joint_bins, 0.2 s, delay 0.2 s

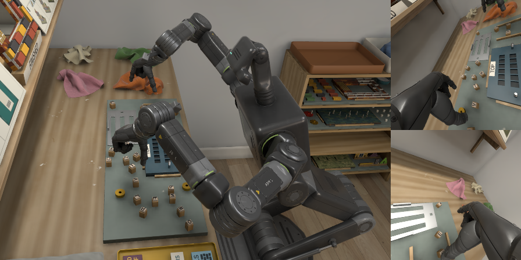R joints 152 53 -104 117 85 -106 100, 498 -277 142, 0 0 -100, 71 -71 0, 72, tips 15 -12 123, 16 106 124, 6 44 75, -10 40 67, -22 39 60. L joints 121 47 -72 99 98 -78 9, 558 145 141, 0 0 -100, -68 74 0, 44, tips 15 -5 124, 15 -83 126, 6 -44 75, -10 -40 66, -21 -39 60. Torso joints 94. Base. Camera 592 1049 894, -19 -79 -58, -98 18 8

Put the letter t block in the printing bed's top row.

128 128 128 128 128 128 128 191 128 128 128 128 128 128 128 128 128 128 128 128 128 128 128 124 123 127 129 126 132 128 61 128 124 128 128 128 128 128 128 128 128 128 128 128 128 128 128 128 128 128
